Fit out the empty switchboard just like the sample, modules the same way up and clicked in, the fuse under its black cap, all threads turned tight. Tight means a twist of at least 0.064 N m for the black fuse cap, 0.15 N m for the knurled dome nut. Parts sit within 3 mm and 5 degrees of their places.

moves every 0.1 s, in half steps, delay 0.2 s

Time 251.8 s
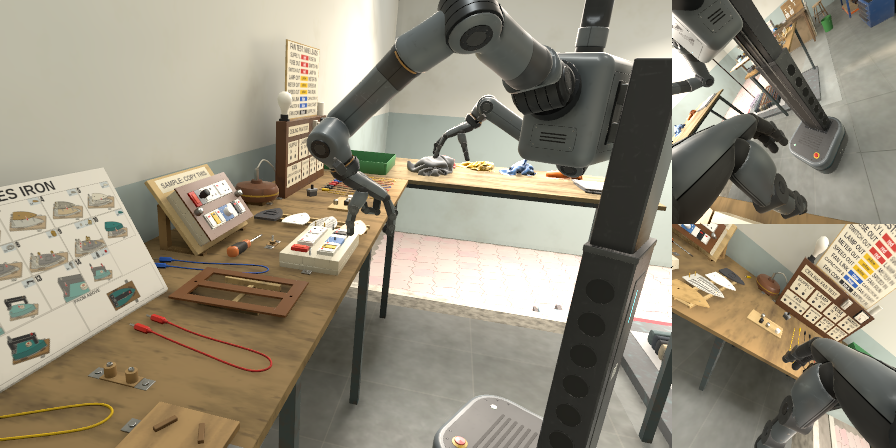C517 R607554673500600500408500539096t517487622i529606623m506607625r482607621e703546620 L524574487500600500405501470072t517498624i528409625m506409625r487459566e555468451

B566504572
B568504574
L500502497 B569505575
B568505574
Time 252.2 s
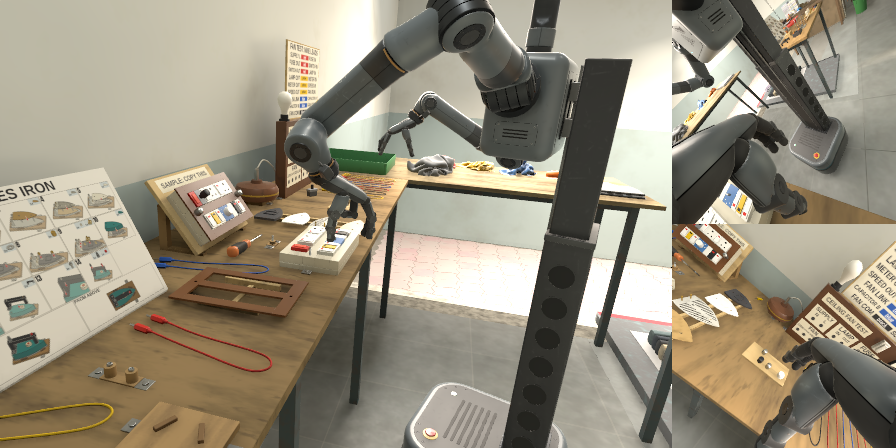C517 R554554676500600500402500518096t517487622i529606623m506607625r482607621e660546645 L512574477501600500413501451072t517498624i528409625m506409625r487459566e550468448

L500500497 B566505572
B564504567
B561504563
B555503559
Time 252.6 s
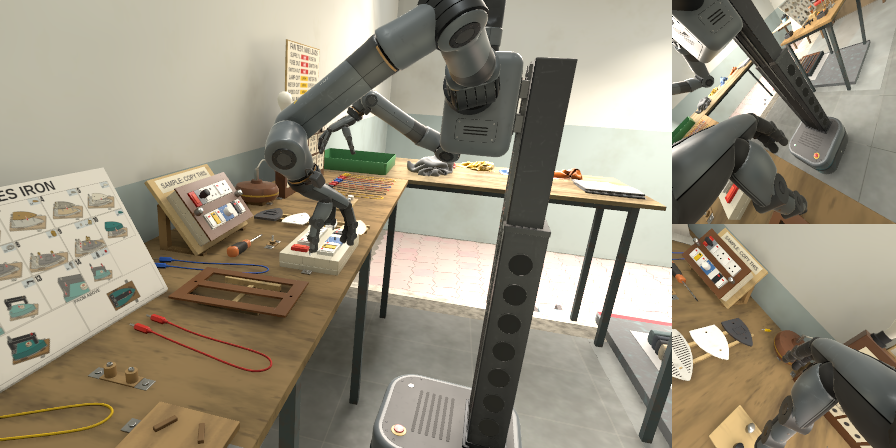C517 R498555666500600500400500495096t517487622i529606623m506607625r482607621e608546660 L502574463501600501427501432072t517498624i528409625m506409625r487459566e546468444

B549503554
B544502546
B537502538
R504498502 B528501529
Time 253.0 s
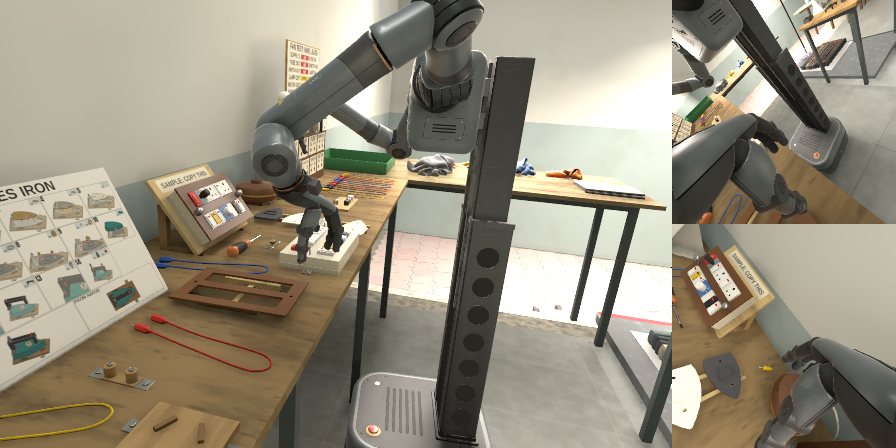C517 R456555650500600500403500477096t517487622i529606623m506607625r482607621e564546664 L497574451501600501440501420072t517498624i528409625m506409625r487459566e544468440

R506498503 L501498501 B519501521
B511501511
R508496503 L504498502
hold
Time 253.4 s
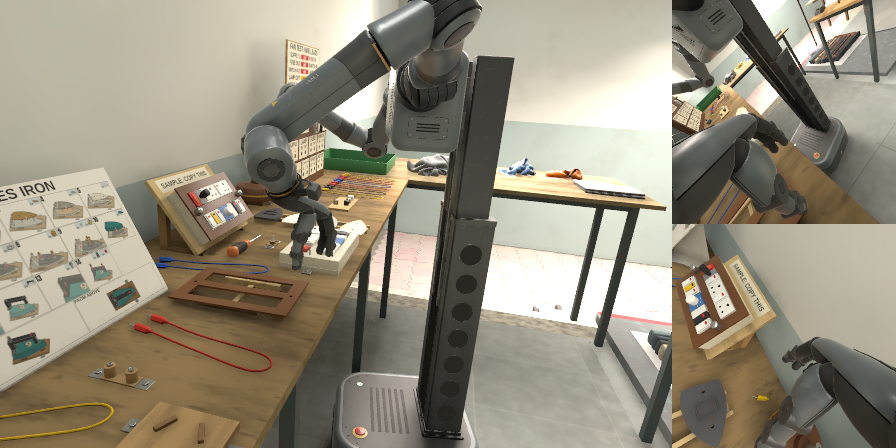C517 R437555640500600500405500469096t517487622i529606623m506607625r482607621e540546663 L494574445501600501447501415072t517498624i528409625m506409625r487459566e542468437

hold
hold
hold
L499500501
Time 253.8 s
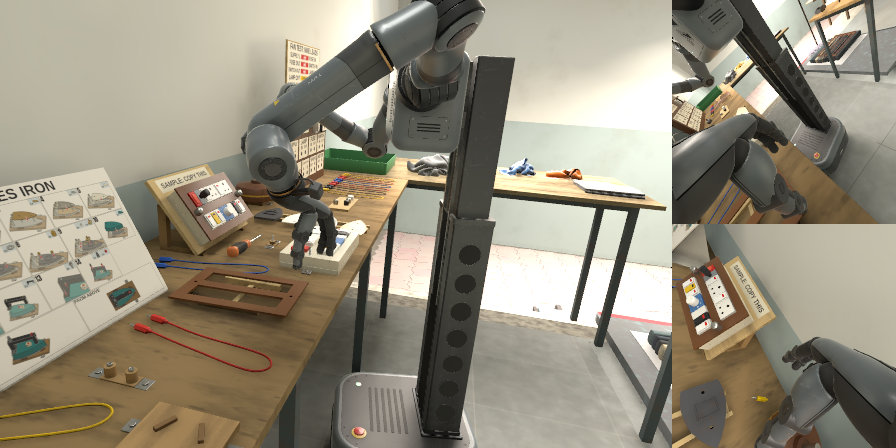C517 R438554641500600500405500469096t517487622i529606623m506607625r482607621e539546663 L495574445500600501447501415072t517498624i528409625m506409625r487459566e542468437

R500500500
hold
hold
hold
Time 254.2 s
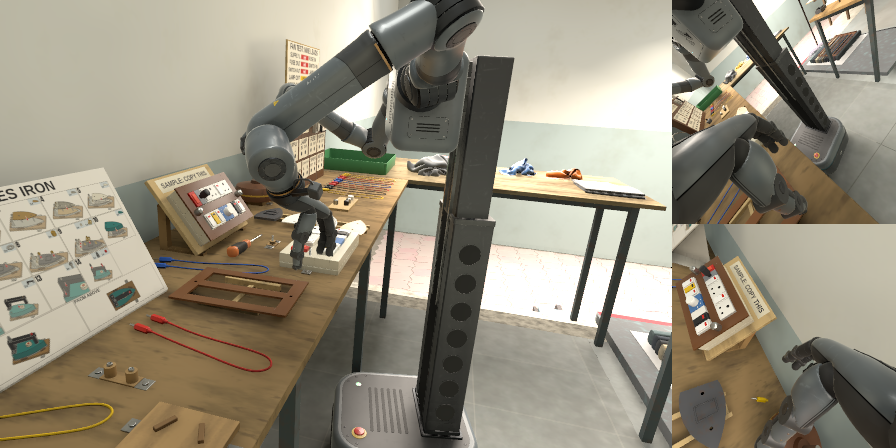C517 R438554640500600500405500469096t517487622i529606623m506607625r482607621e539546663 L495574445500600501447501415072t517498624i528409625m506409625r487459566e542468437

B500500500
Rr500495501
Rr502473499
Rr505441478
Rr504440453
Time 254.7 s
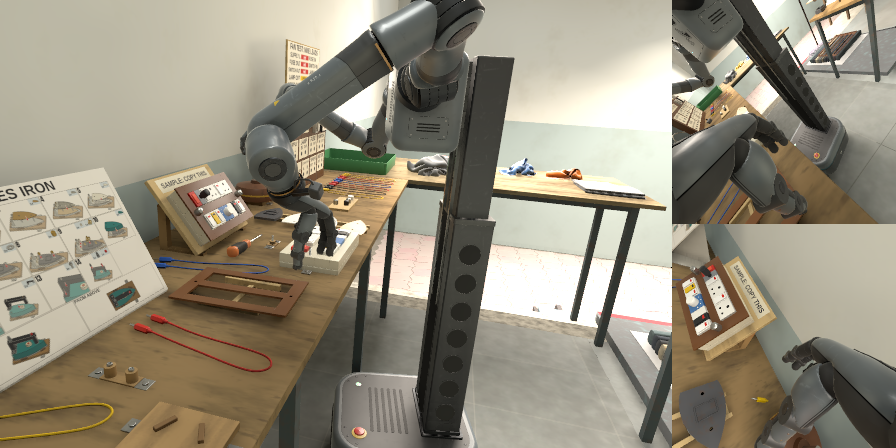C517 R438554640500600500405500469096t517487622i529606623m506607625r482606621e539546663 L495574445500600501447501415072t517498624i528409625m506409625r487459566e542468437

Rr502462448
hold
hold
Rr500500496
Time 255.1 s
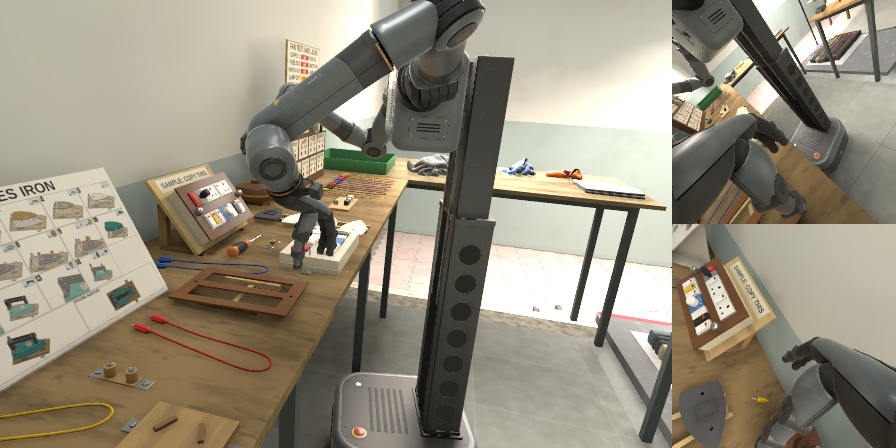C517 R438554640500600500405500469096t517487622i529606623m506607625r487541581e539546663 L495574445500600501447501415072t517498624i528409625m506409625r487459566e542468437

R503502506t500504501i499492501m500496500
R509504516500498500500t500510502i499486502m500490500
R520510533500494500500t500511502i499486501m500488500
R533518559500490500500i500495500m500488500
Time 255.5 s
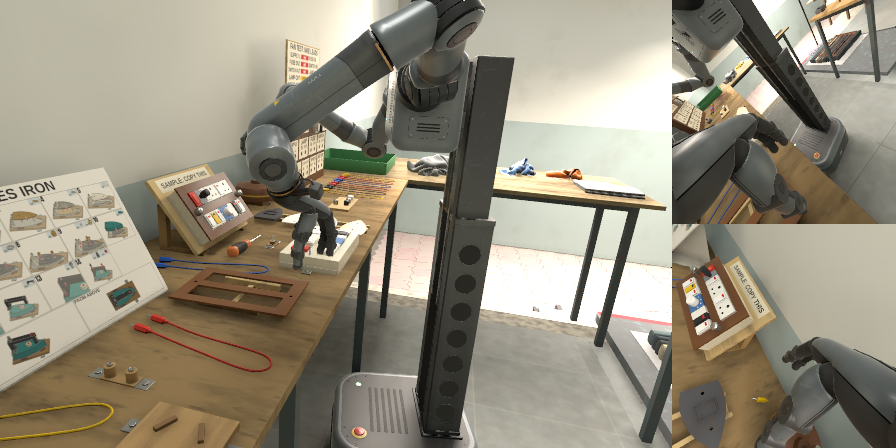C517 R438555641500600500405500469096t517488622i529604624m506606625r487540567e539546663 L495574445500600501447501415072t517498624i528409625m506409625r487459566e542468437

R545526581500486500500t500504500i500497500m500495500
R554530594499484501500t500503500m500496500
R558532602499484501500
R558532602500484500500t499500500i500501500m500499500
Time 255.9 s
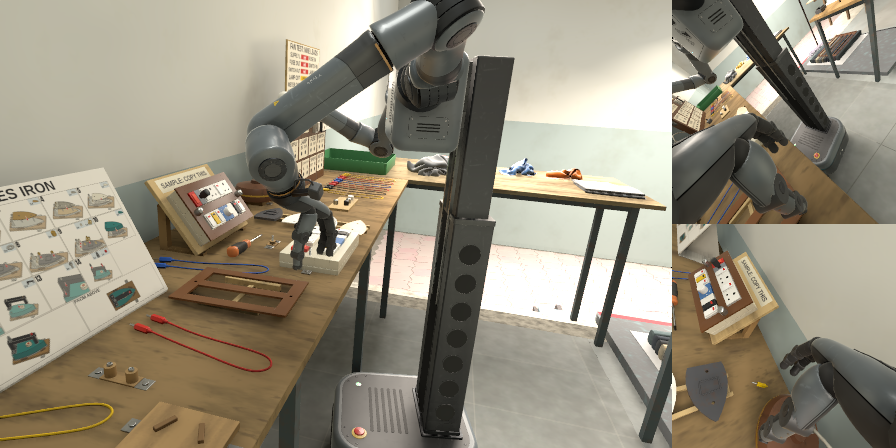C517 R444558653500600501407500462077t517499624i528592625m506593625r487540567e548545666 L495574445500600501447501415072t517498624i528409625m506409625r487459566e542468437

R557532600500484500500t500505501i500498500m500497500r500500499
R555532601500484500500t500502500i500500499m500499500r500501500
R557532603500484500500t500504500i500498500m500497500e519488509
R558534602501484499500t500510500i500495500m500494499r500500498
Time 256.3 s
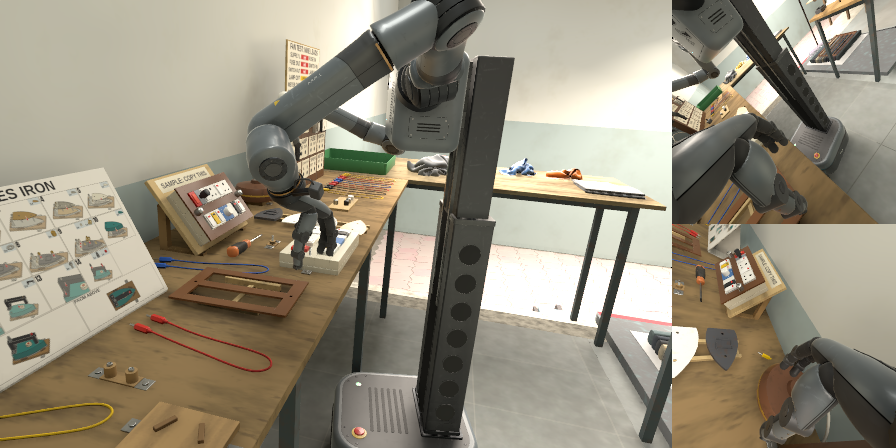C517 R457566675499600500413499451074t517500624i528591625m506591625r487540566e560543669 L495574445500600501447501415072t517498624i528409625m506409625r487459566e542468437

R557534600501484499500t500499499i500501500m500501500r500499500
R555536601500484500500
R553544596500484500500
R543554580501486501500i500501500
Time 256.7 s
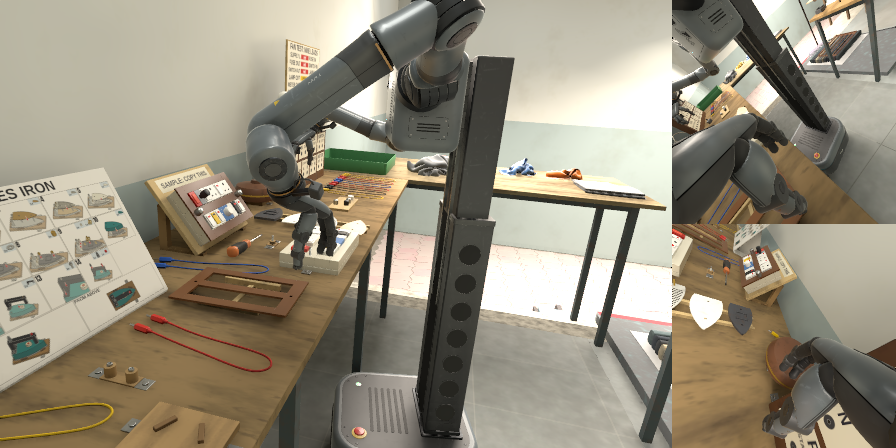C517 R470573698499600500420499440062t517508624i527587625m506587624r487540565e563539671 L495574445500600501447501415072t517498624i528409625m506409625r487459566e542468437

R532558558503490500500r500501501
R518558532
R508550514501498499500
R503534503
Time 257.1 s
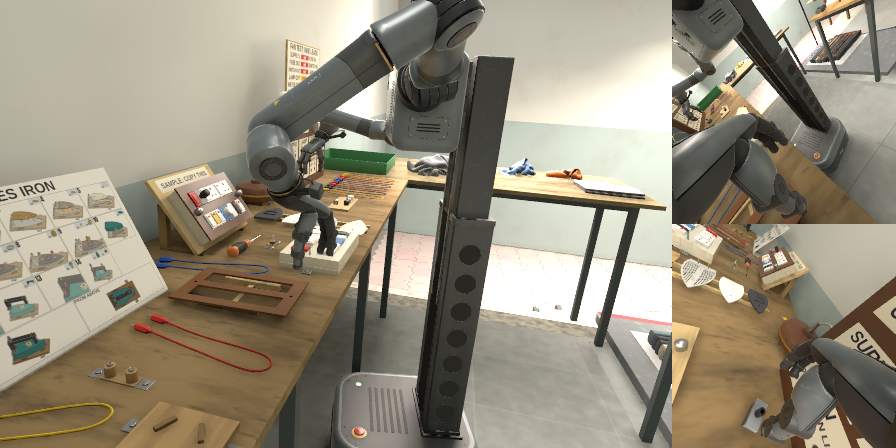C517 R479585716498600500426499432072t517502623i528591625m506591625r487540566e559536674 L495574445500600501447501415072t517498624i528409625m506409625r487459566e542468437

R500518500
hold
hold
hold
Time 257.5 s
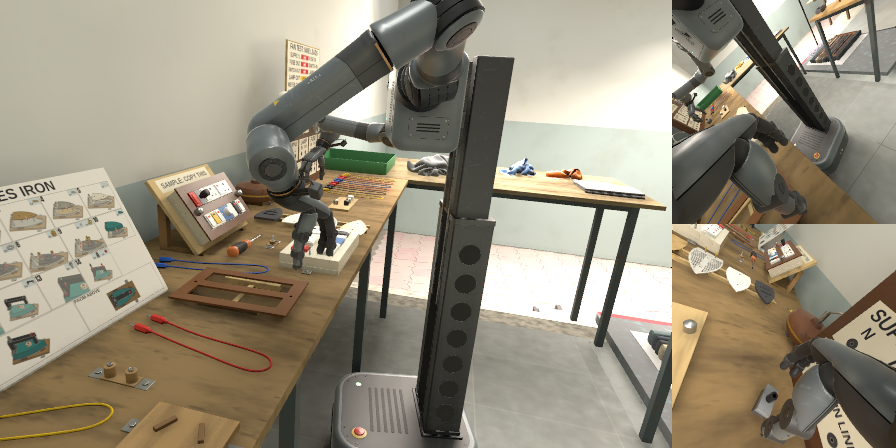C517 R480593718499600500427499432072t517502623i528591625m506591625r487541567e557537674 L495574445500600501447501415072t517498624i528409625m506409625r487459566e542468437

R500506500t500503500i500498500m500498500
R500514500t500507500i500495500m500495500
R499526499
R499536499t500506500i500495500m500495500
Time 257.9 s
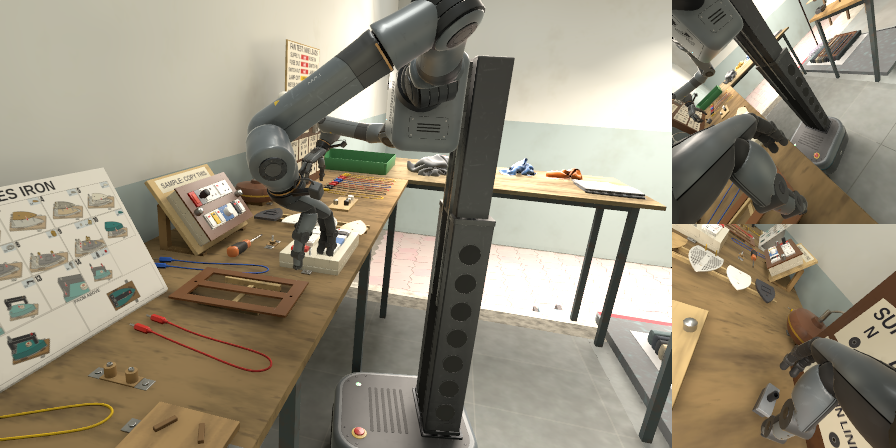C517 R480594718499600501427500432070t517503623i527590625m506590625r487541567e557537674 L495574445500600501447501415072t517498624i528409625m506409625r487459566e542468437

R499538499t500505500i500495500m500495500
R497534500t500505500i500495500m500495500
R500524500t500505500i500495500m500495500
R500512500t500504500i500495500m500495500
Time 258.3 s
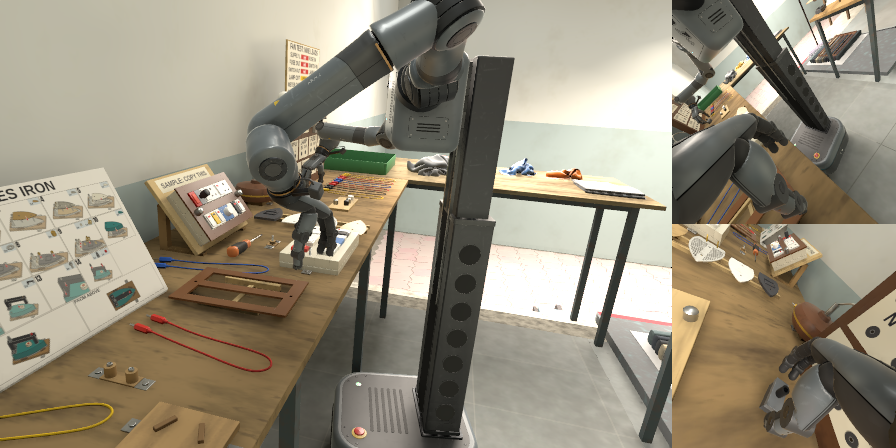C517 R480602718499600501427500432056t517511623i527583625m506584625r487541567e554538673 L495574445500600501447501415072t517498624i528409625m506409625r487459566e542468437

Rt500504500i500495500m500495500
Rt500503500i500495500m500495500
R500500500t500504500i500495500m500495500
Ri500495500m500495500
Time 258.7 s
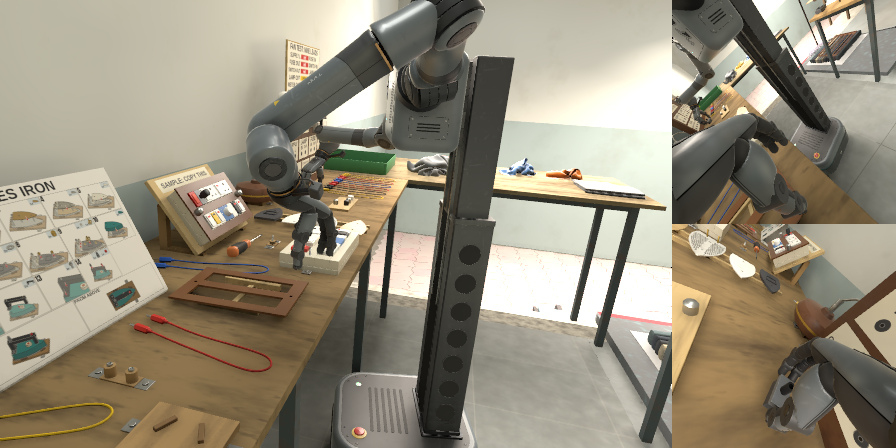C517 R480604718499600501427500432045t517516623i526578625m506578625r487541567e553539672 L495574445500600501447501415072t517498624i528409625m506409625r487459566e542468437

Rt499500500i500499500m500499500
Rt500507500i500497500m500497499r500500498
Rt501515498i500495499m500494498r500500497
R500498500t502520496i499492498m500492497
R500484500r500500497
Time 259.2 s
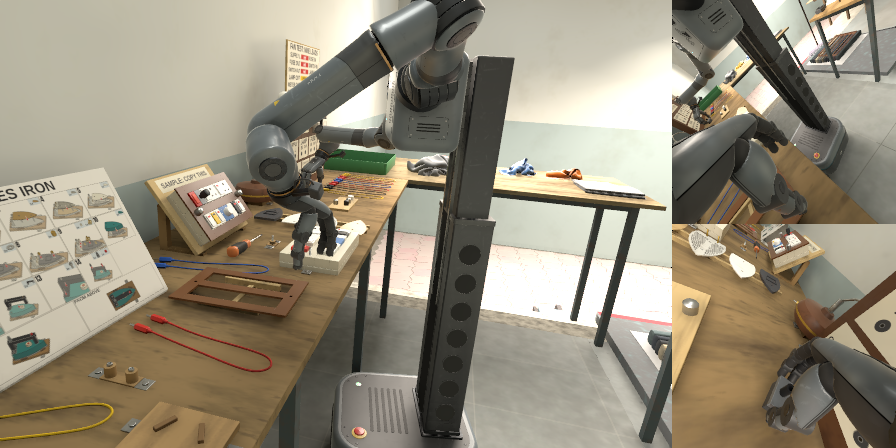C517 R480604718499600501427500432042t517516624i526575625m506575625r487541567e553539672 L495574445500600501447501415072t517498624i528409625m506409625r487459566e542468437

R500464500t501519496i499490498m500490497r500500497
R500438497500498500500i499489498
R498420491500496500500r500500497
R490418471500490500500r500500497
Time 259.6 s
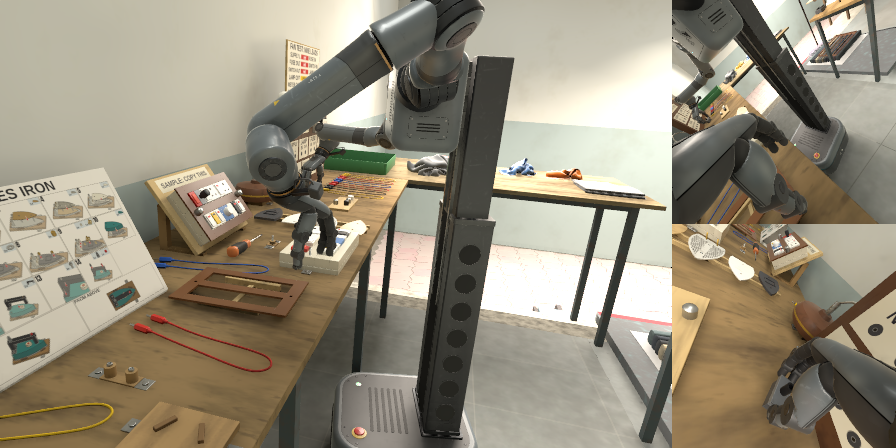C517 R480600718499600501427500432039t517518623i526575624m506575624r487541563e554538673 L495574445500600501447501415072t517498624i528409625m506409625r487459566e542468437

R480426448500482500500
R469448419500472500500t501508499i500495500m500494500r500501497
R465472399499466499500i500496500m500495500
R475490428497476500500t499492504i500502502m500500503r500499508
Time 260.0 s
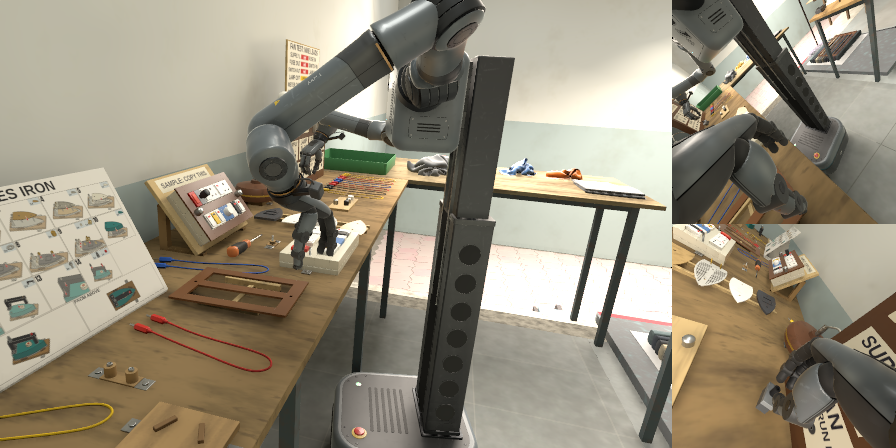C517 R478583711498600502433500426013t518535620i525564623m506565622r487541560e559536674 L495574445500600501447501415072t517498624i528409625m506409625r487459566e542468437

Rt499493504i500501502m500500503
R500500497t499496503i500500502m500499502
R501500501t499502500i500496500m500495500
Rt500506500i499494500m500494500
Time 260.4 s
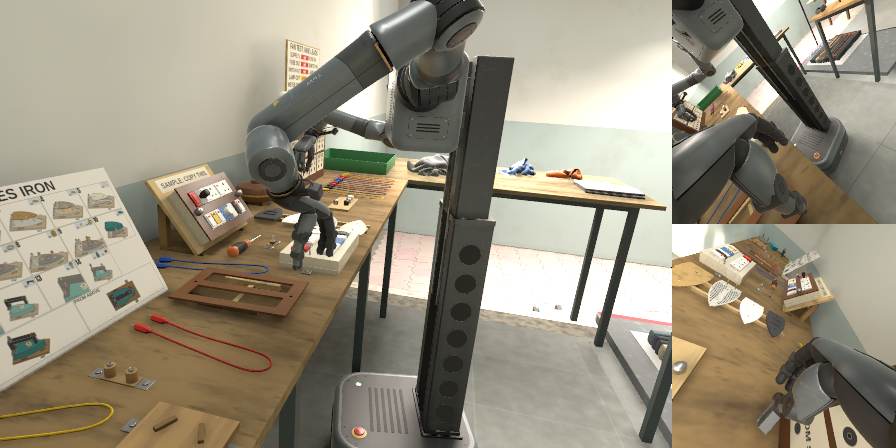C517 R472579697499600501446500416014t517532623i525564624m506563624r487540564e558538673 L495574445500600501447501415072t517498624i528409625m506409625r487459566e542468437

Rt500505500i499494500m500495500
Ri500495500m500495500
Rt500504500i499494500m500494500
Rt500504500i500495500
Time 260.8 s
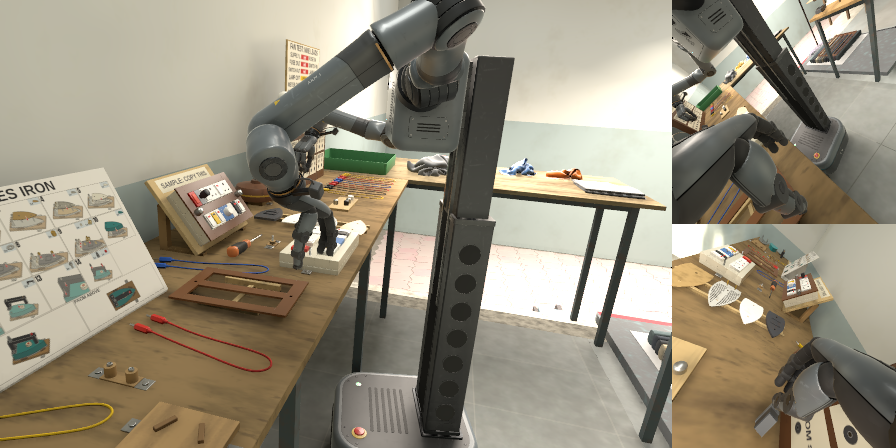C517 R473579697498600501446500416005t517536624i525559625m506557625r487540567e558538673 L495574445500600501447501415072t517498624i528409625m506409625r487459566e542468437

Rt499498501i500504502m500494497
Rt499480503i502523503m500489485
Rt500467502i504541501m500487466
Rt501457499i504542498m500494458
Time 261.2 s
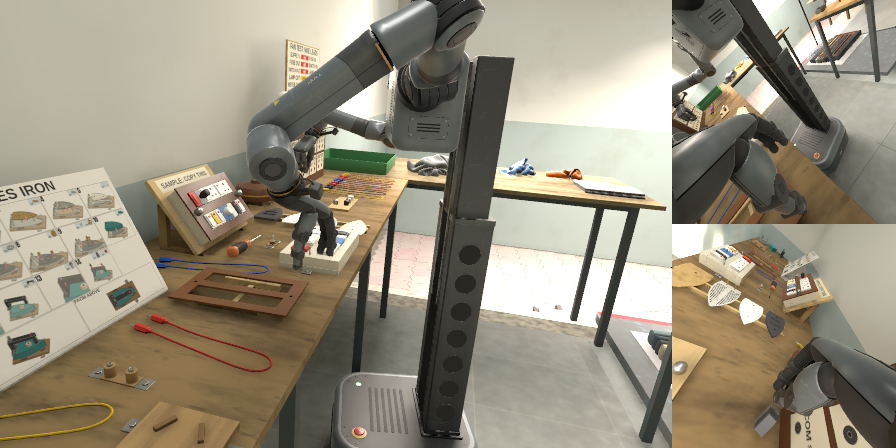C517 R473579697498600501446500416000t517539624i524554626m506551624r487540567e558538673 L495574445500600501447501415072t517498624i528409625m506409625r487459566e542468437

Rt501468497m500502467
Rt500478496i501515496m500505483
Rt500488497
Rt500494498m500501498
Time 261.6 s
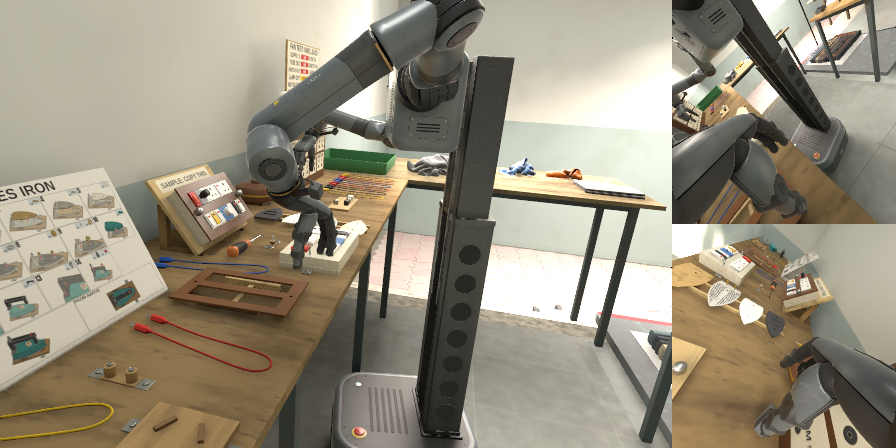C517 R473579697498600501446500416054t517499625i528599626m506541581r487540567e558538673 L495574445500600501447501415072t517498624i528409625m506409625r487459566e542468437

hold
R500500500500502500500t500505501i499492501
R501500499500510500500t500511502i499486502
R503502497500522500500t500515502i499485501
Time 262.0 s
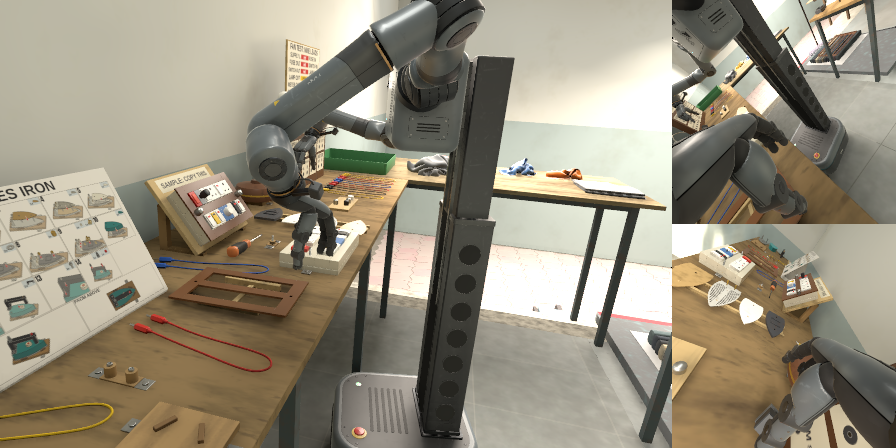C517 R473579697498600501446500416070t517487622i529605624m506543575r487540567e558538673 L495574445500600501447501415072t517498624i528409625m506409625r487459566e542468437

R504504499500538500500i499487500
R507504499500552500500i499490500
R509504498500562500500i499489500
R506506497500568500500t500502498i499488500
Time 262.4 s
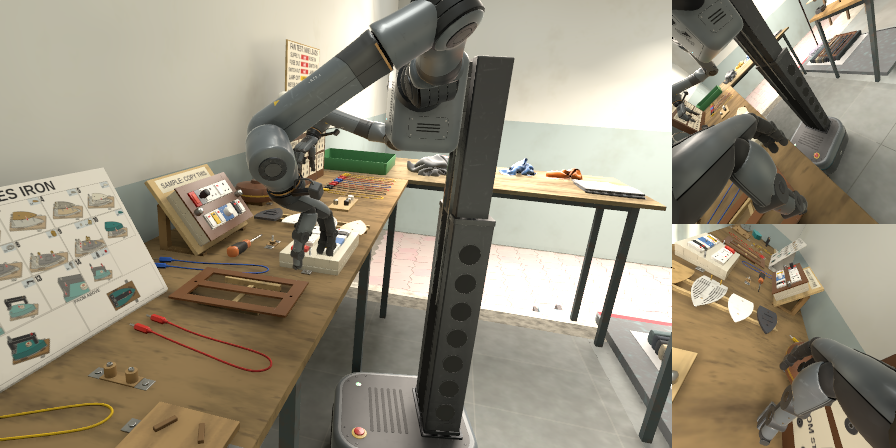C517 R473580697499600501432499427049t517500625i527589625m506544575r487540567e563540671 L495574445500600501447501415072t517498624i528409625m506409625r487459566e542468437

R506506497500572500500t500506499i500494500
R507506496500572500500t500509500i500495500e536534448
R507506496501570499500t500510500i500497500e526536443
R506506497501570499500t500510500
